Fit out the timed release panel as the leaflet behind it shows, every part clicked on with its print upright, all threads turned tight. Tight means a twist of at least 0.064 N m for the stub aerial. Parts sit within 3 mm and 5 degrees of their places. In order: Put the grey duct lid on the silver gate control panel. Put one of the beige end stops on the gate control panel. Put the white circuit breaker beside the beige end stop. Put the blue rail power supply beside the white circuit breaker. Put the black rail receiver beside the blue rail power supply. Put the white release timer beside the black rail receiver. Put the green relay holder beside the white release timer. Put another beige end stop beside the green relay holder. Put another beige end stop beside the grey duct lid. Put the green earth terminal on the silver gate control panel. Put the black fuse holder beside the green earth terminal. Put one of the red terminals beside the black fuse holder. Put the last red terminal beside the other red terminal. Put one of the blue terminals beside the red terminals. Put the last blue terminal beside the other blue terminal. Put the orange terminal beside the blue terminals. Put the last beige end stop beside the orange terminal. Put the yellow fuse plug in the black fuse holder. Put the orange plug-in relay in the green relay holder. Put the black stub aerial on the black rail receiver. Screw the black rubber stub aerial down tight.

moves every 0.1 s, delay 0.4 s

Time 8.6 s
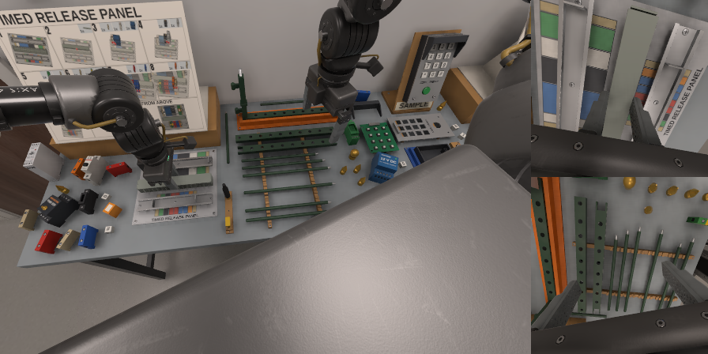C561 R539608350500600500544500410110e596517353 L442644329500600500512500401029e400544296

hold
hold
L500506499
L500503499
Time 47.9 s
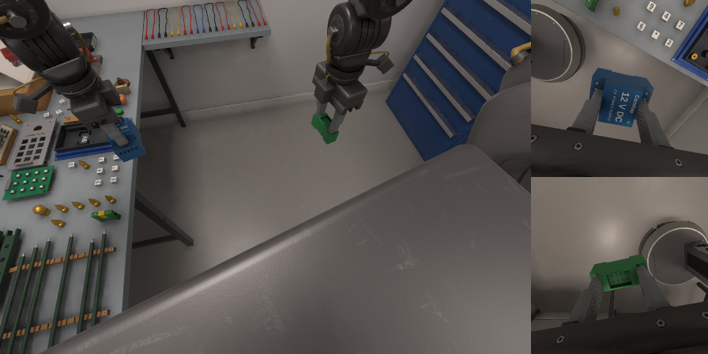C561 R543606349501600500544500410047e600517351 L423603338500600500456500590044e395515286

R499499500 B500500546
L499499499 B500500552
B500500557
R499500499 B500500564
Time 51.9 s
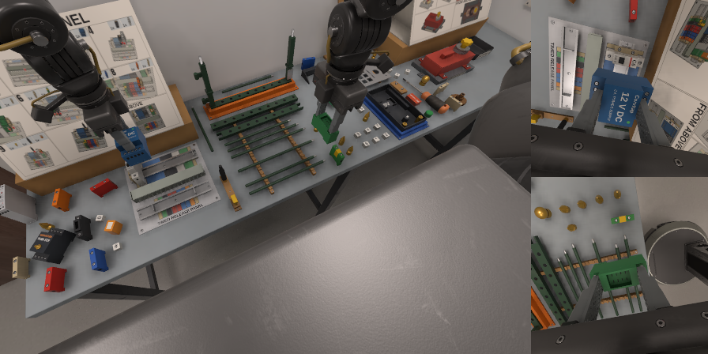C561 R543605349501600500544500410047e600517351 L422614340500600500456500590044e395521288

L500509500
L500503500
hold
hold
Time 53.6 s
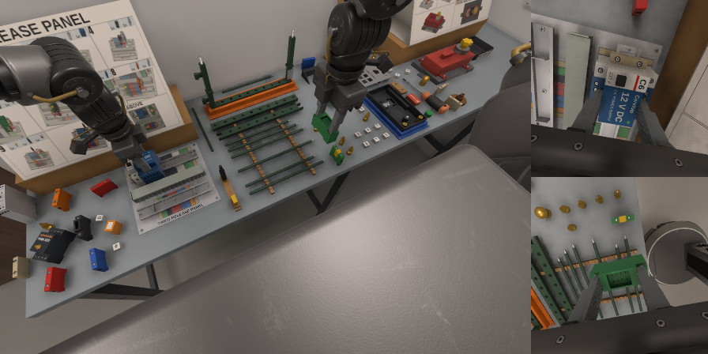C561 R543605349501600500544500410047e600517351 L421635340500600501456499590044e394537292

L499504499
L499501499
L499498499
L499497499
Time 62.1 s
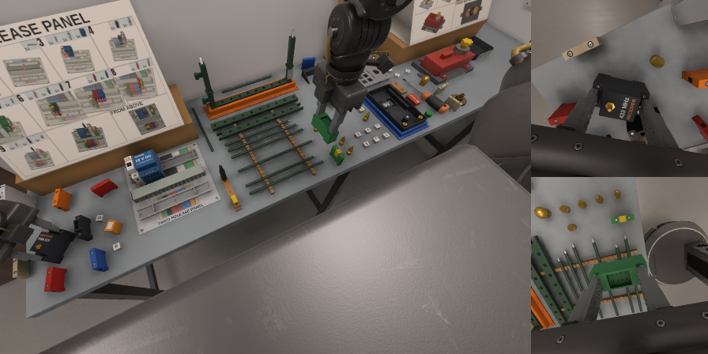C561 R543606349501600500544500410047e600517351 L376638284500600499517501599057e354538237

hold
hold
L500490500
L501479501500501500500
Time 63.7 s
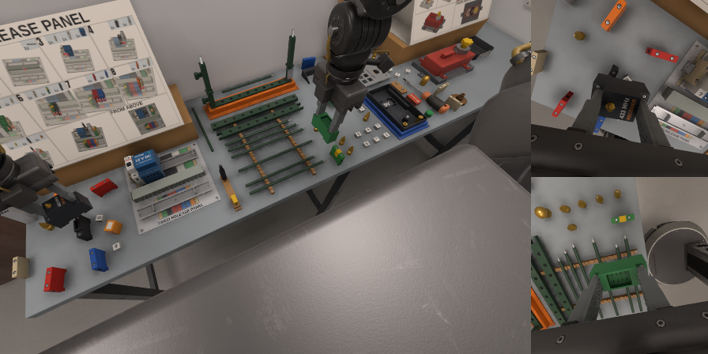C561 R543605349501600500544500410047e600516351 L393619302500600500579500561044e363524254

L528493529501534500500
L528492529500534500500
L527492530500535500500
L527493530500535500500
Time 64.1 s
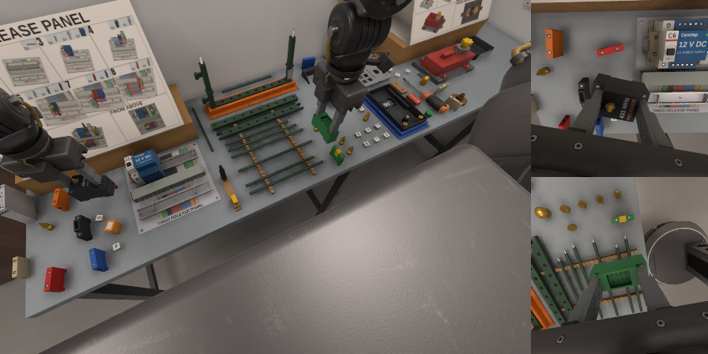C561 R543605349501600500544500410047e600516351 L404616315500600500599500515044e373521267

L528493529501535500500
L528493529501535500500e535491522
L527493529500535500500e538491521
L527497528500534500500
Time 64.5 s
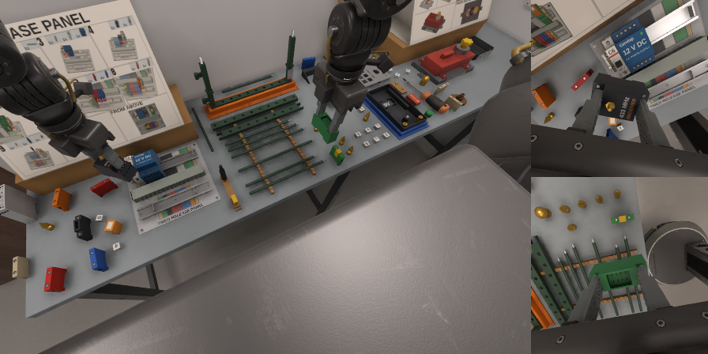C561 R543605349501600500544500410047e600516351 L416613327500600500594500465044e384518279

L523514524500528500500
L516532517500520500500
L507542509500511499500
L501540503501504499500
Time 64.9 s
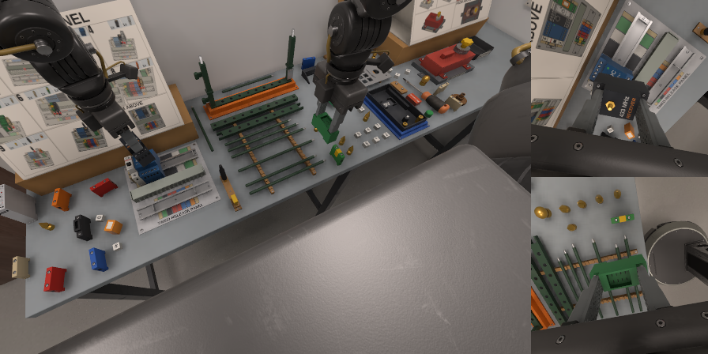C561 R543605349501600500544500410047e600516351 L427610339500600500566500424044e399514288

L499532499
L500521499
L500511499
hold
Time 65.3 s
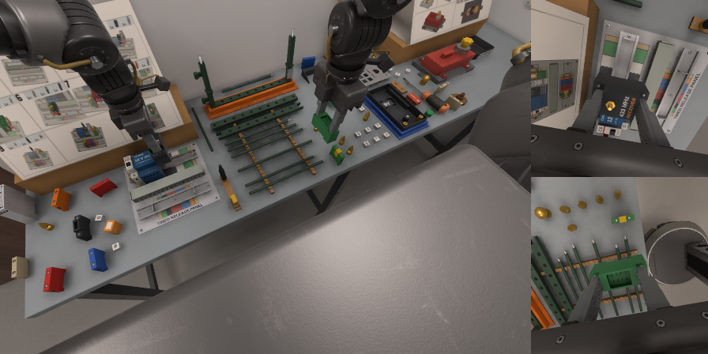C561 R543605349501600500544500410047e600516351 L433623346500600499544499410044e409522296

hold
hold
L499500499499500501500
L498501499
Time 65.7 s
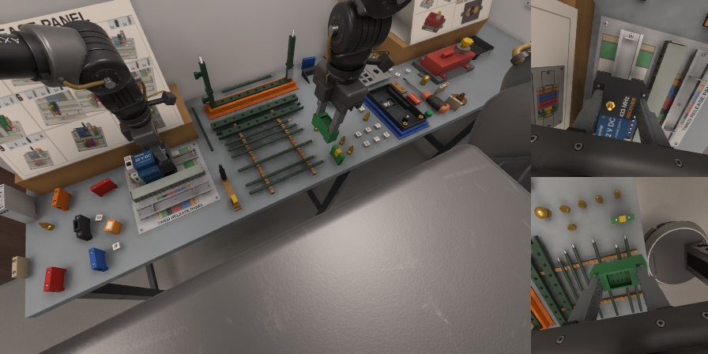C561 R543605349501600500544500410047e600516351 L433631346500600500544500410044e408529298

L498503499499500501500e499507501
L498505499e497510501
L499507499e498509501
L500507499
L500506500
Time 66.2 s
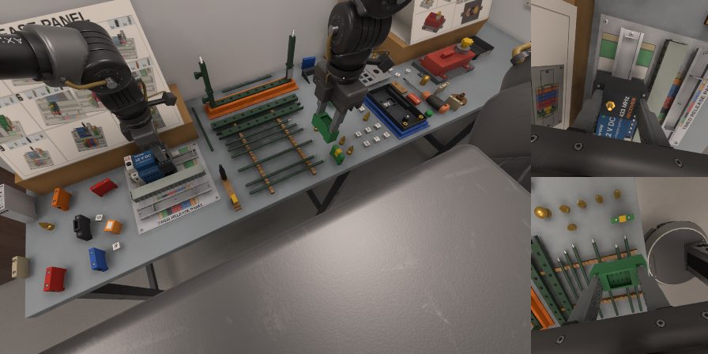C561 R543605349501600500544500410047e600516351 L433632345499600499544500410044e409529298

L500507500
L500508500
L500510500
hold
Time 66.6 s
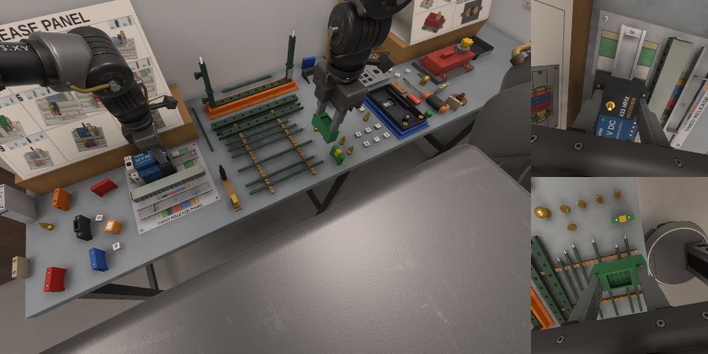C561 R543605349501600500544500410047e600516351 L432634345499600499544500410044e408533298

hold
L500505500
L500502500
L500499500
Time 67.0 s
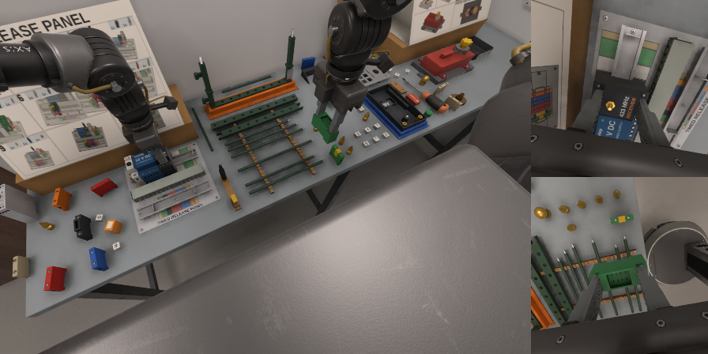C561 R543605349500600500544500410047e599517352 L432634346499600499544500410044e408533299

L500497500
hold
hold
L500499500500500500500
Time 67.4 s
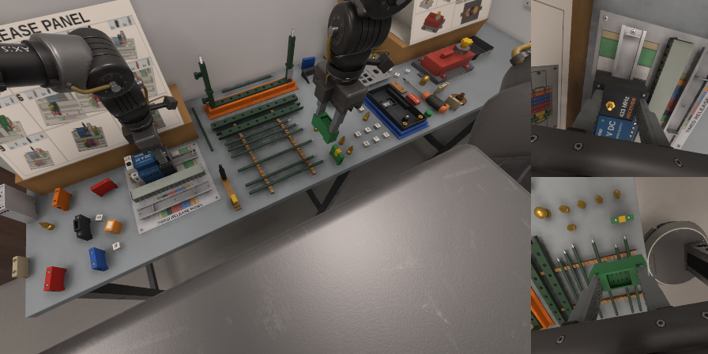C561 R543605349501600500544500410047e600516351 L432634345499600500544500410044e408533299

hold
hold
hold
L500500500
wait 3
L500500500500500500510
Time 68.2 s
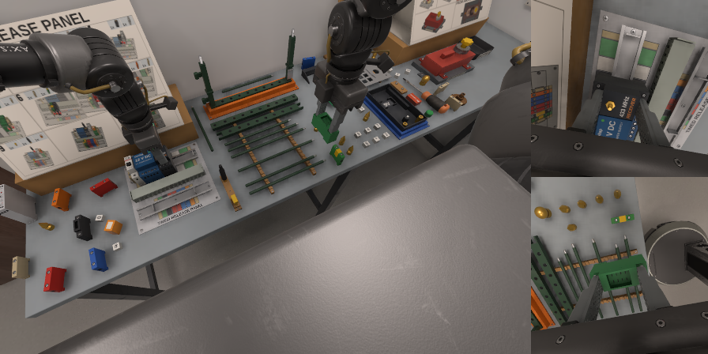C561 R543605349501600500544500410047e600516351 L432634345499600500544500410044e408533298

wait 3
L500497499
L500487499
L498475499
L493462497
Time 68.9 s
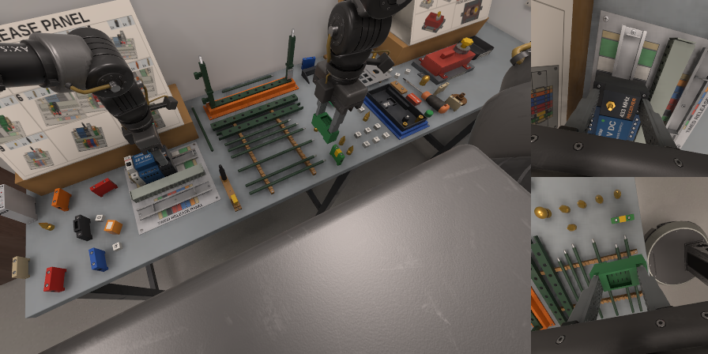C561 R543605349501600500544500410047e600516351 L432634345499600500545500410054e408533298

L484457493499500500508
L469464487
L456475481500499500514
L448487478
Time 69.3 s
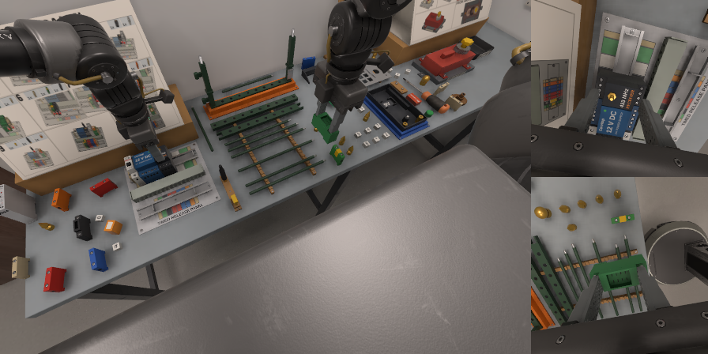C561 R543605349501600500544500410047e600516351 L432627345499600500544500410054e407529297

L446494478500499499506
L446496478
L447496477500499500506e465503470
L447495478500498500500
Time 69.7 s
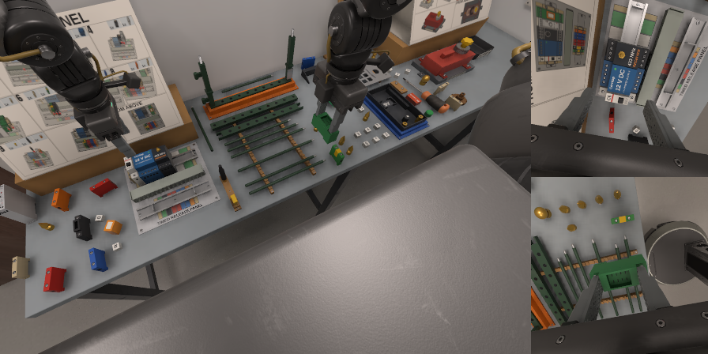C561 R543605349500600500544500410047e600516351 L418614339499600500545500411068e398518289

L446496477499498500507
L446496478e475502471
L447496477500499500500e476505472
L447496478e477509472
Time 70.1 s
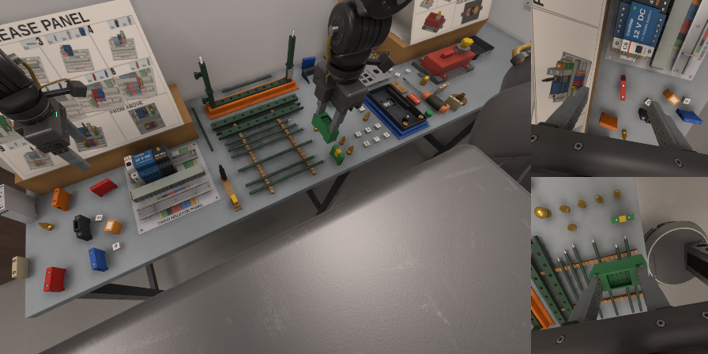C561 R543605349500600500544500410047e600516351 L395612330500600500546500411080e383516277

L446496477500499500500
L446499477
L449502479500499501503
L458513483
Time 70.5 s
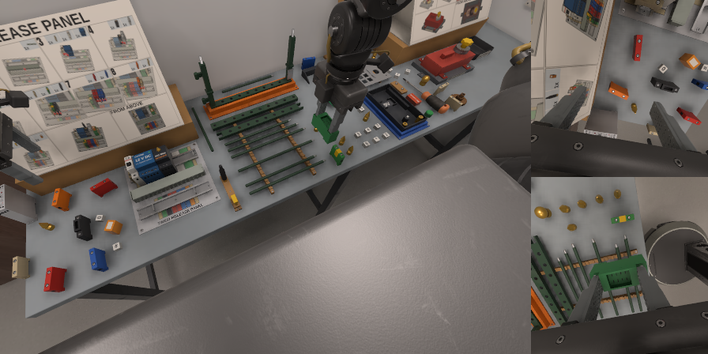C561 R543605349501600500544500410047e600516351 L373610320500600500548500412087e372518264

L471522488500499500500
L483524493e493521498
L493518498e495518499
L499510499
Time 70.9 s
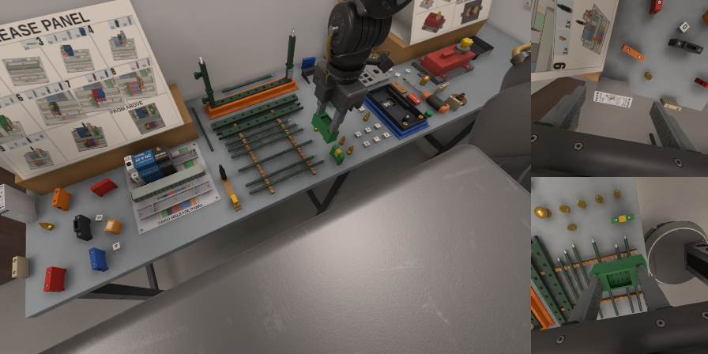C561 R543605349501600500544500410047e600516351 L351610311500600500549500413087e365521255

hold
hold
hold
L500501500
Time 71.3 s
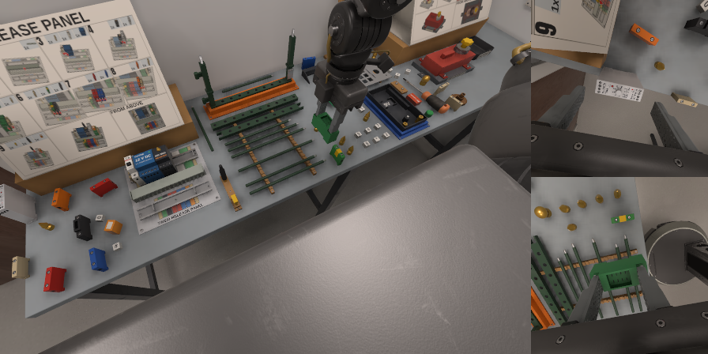C561 R543605349501600500544500410047e600516351 L345619309501600500550499413090e362528253

L499506501
L500512500500499501500
L500517500
L500519500
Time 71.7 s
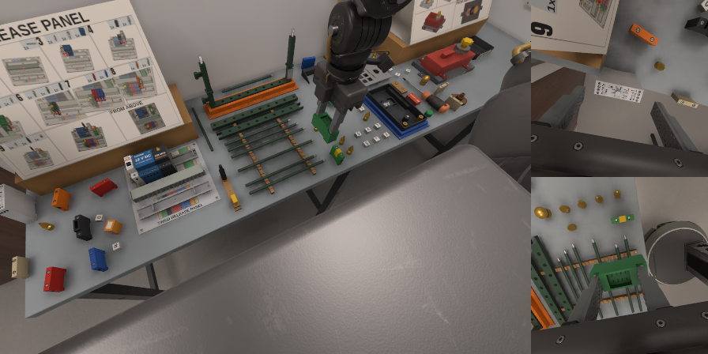C561 R543605349501600500544500410047e600516351 L345619309500600500549500413090e362529253

L500519500
L500517500
L500512500
L500507500
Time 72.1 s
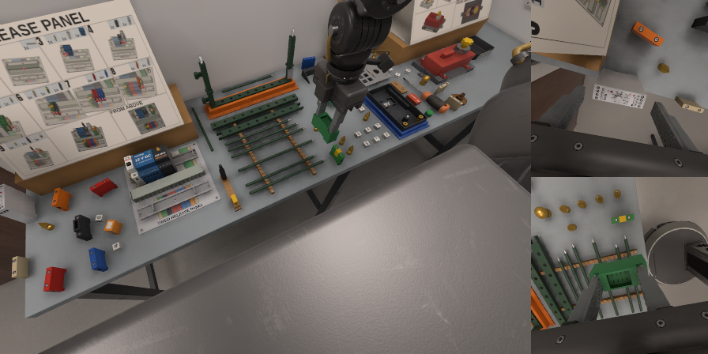C561 R543605349501600500544500410047e600516351 L345625309499600500550500414090e362531254

hold
hold
hold
L500499500500500500471
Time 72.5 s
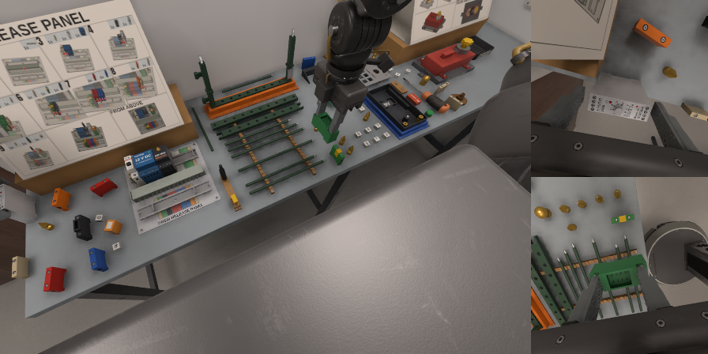C561 R543605349501600500544500410047e600516351 L345631309500600500550500414090e362535255

hold
L500500500
hold
hold
hold
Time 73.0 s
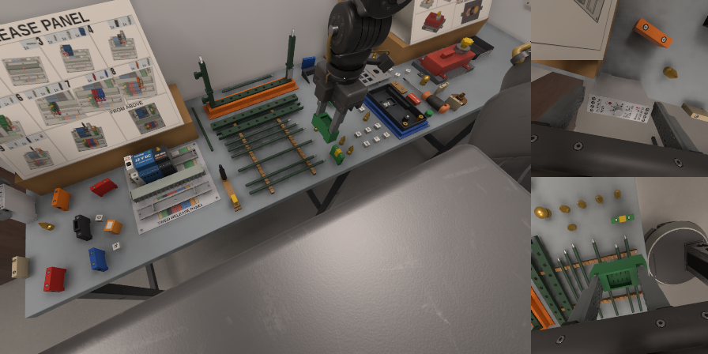C561 R543605349501600500544500410047e600516351 L345631309499600500550500414086e362536255

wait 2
L500490500
L500478500
L500462500
L500451500
L501444500
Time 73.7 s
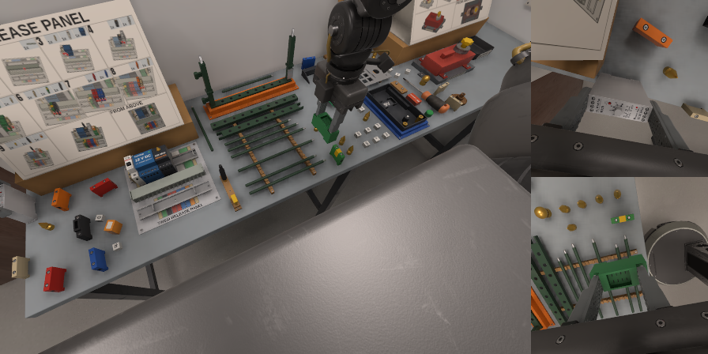C561 R543605349501600500544500410047e600516351 L345631309499600500550500414074e362536255

L504445502
L519457508
L535472515
L546489519500501500500
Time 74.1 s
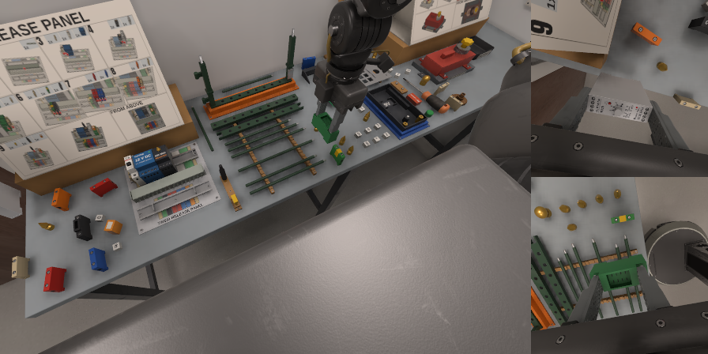C561 R543605349501600500544500410047e600516351 L345618309499600500550500414074e362528253

L552499522
L553504522500502499500e514496522
L553505522e519491525
L553504522500501500500e521492526
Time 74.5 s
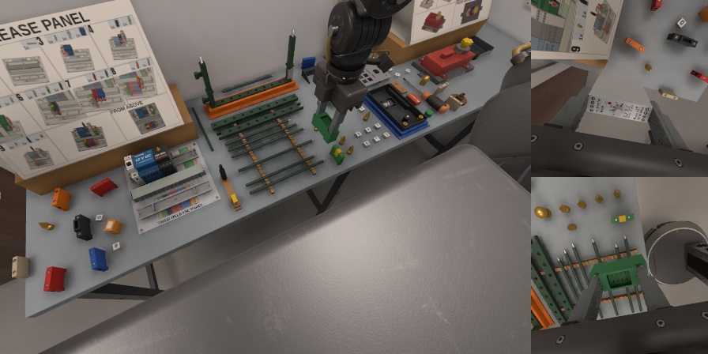C561 R543605349501600500544500410047e600516351 L352600312499600500550500414074e365517254

L554504522500501500500e522496527
L554504522
L553505522500501499500
L553504522
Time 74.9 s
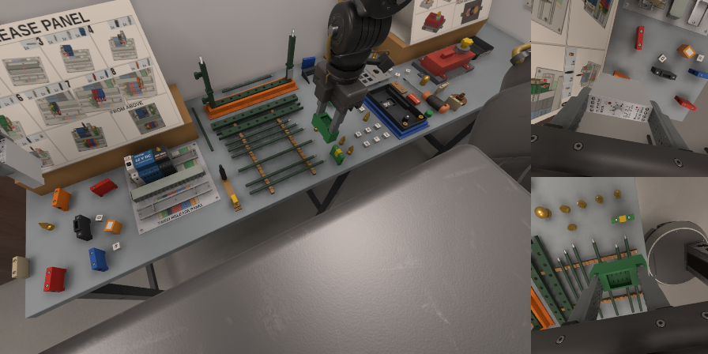C561 R543605349501600500544500410047e600516351 L374600321500600500548500413074e371515262

L552504522500501500500
L553504522
L553504522501502500500
L553505522
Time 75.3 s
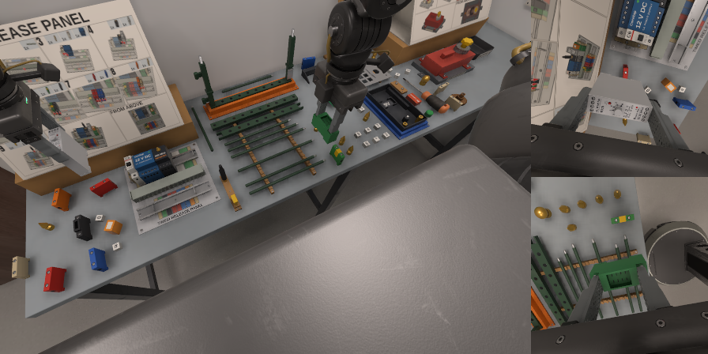C561 R543605349501600500544500410047e600516351 L396602331500600500547500412074e381515274

L552506522
L547515520500501500500
L539526516
L522536509
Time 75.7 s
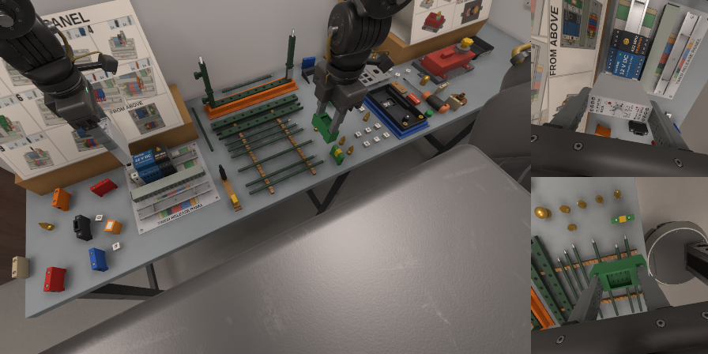C561 R543605349501600500544500410047e600516351 L418604340499600500546500411074e394517286

L508539503
L500533500
L499522499
L500510500
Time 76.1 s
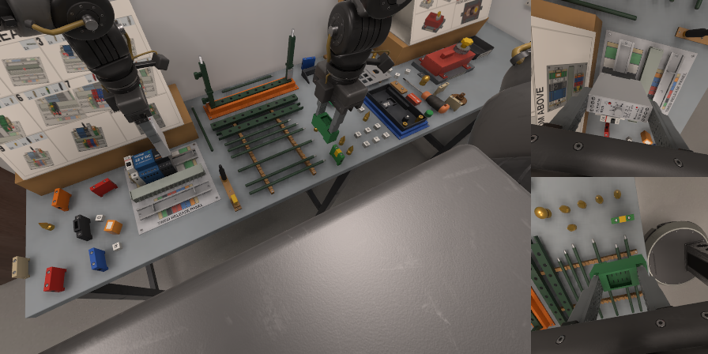C561 R543605349501600500544500410047e599516351 L438611348499600499545500411074e410522297

hold
hold
hold
L499500499
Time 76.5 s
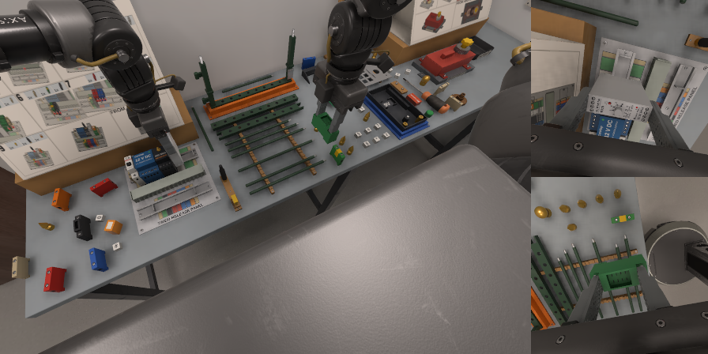C561 R543605349501600500544500410047e600516351 L440624349500600500545500411074e412532300

L498501499
L497503498
L497505498
L498506498
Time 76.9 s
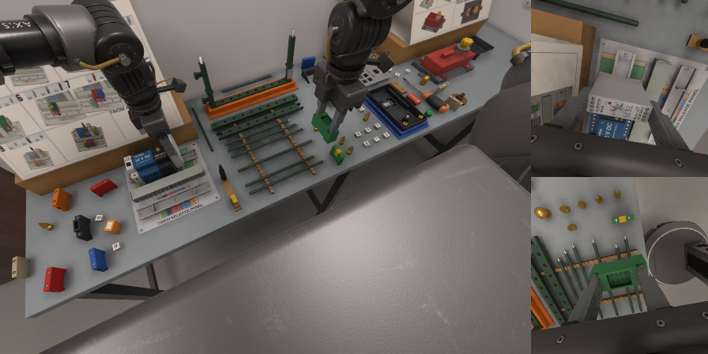C561 R543605349501600500544500410047e600516351 L440625349500600500545500410074e412532300

L499506499
L500506500
L500507500
L500507500
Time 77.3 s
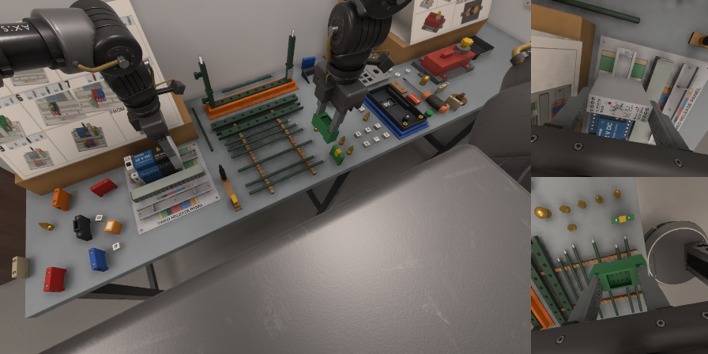C561 R543605349501600500544500410047e600516351 L439626349500600500545500411074e411533300

L500509500
L499510500
L499510500
hold
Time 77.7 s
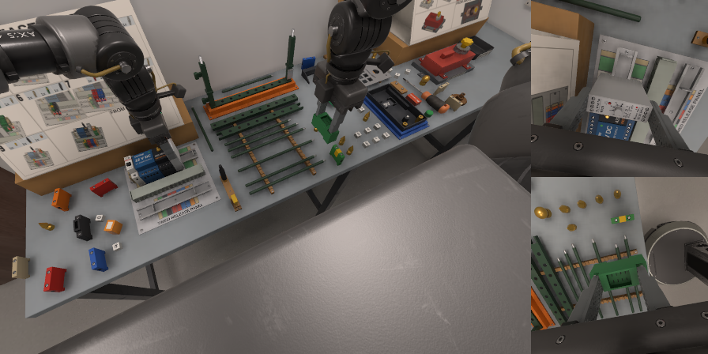C561 R543605349501600500544500410047e600516351 L439628349500600500545500411074e411534300

L499508499
L499504499
L499501499
L499499499
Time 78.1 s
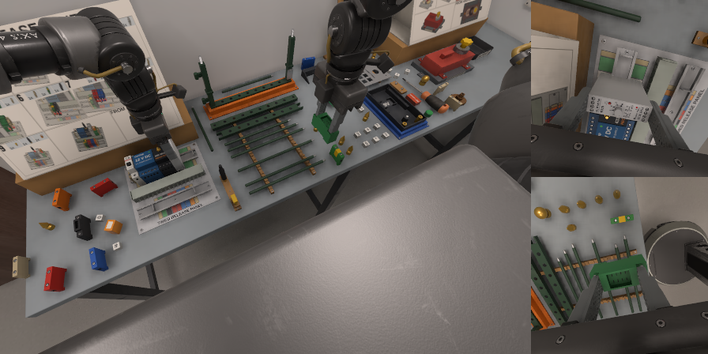C561 R543605349500600500544500410047e599517352 L439629349499600500545500411074e411535301

L499498499
hold
hold
L500499499
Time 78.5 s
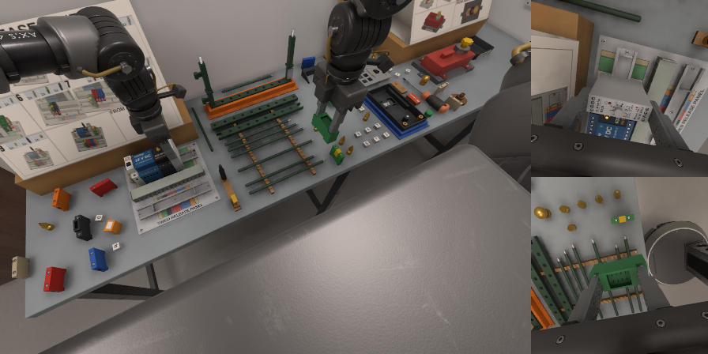C561 R543605349501600500544500410047e600516351 L439629348499600500545500411074e411534300

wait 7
L500500499500500500510
hold
hold
hold
L500497500
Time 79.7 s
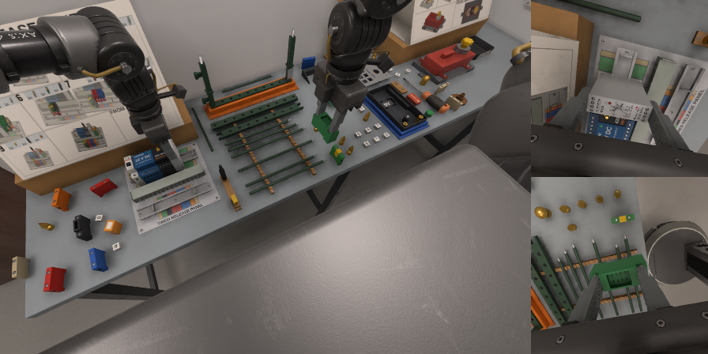C561 R543605349501600500544500410047e600516351 L439629348499600500545500411074e411534300

L499489500
R498500500 L498479498500498500500
R491501500 L494472491500489500500
R481504500 L490471484500479500500
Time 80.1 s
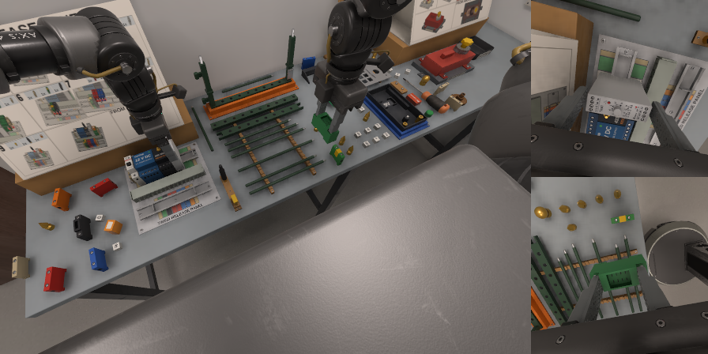C561 R543605349501600500544500410047e600516351 L439629348499600500545500411084e411535300

R467507500 L485480479500472500500e477483485
R456509501 L483490476499468500500e476487484
R449510501 L482495474499466499500e474492483
R448510501 L483496474500466500500e475491482
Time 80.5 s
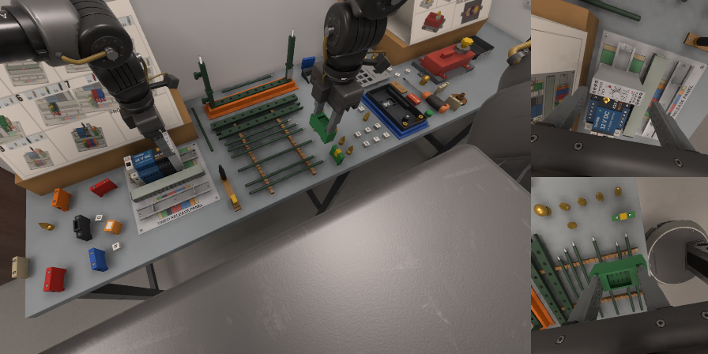C561 R540606349500600500544500410047e598516352 L437619346499600500554500416084e408530298

R448511501 L484496474500466500500e476493482
R448511501 L485495473499466500500
R448511501 L484495474499466500500
R447511502 L483496475500466500500e479491480
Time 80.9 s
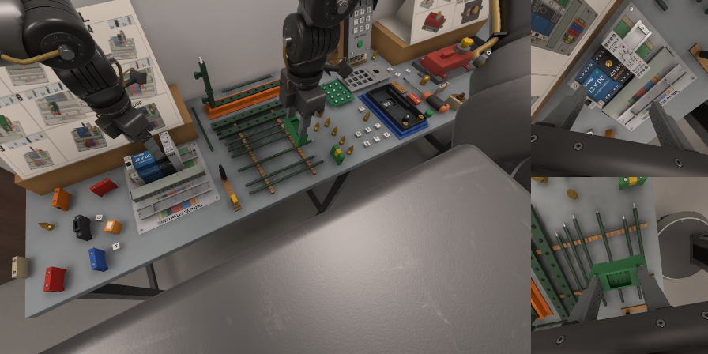C561 R522610349501600500544499410047e580516357 L431615336500600500586500449084e398524291

R448511502 L483497474500466500500e482489480
R448510501 L484496474500466500500
R449510501e451508490 L484496474499466500500
R448511501 L484495474499467500500
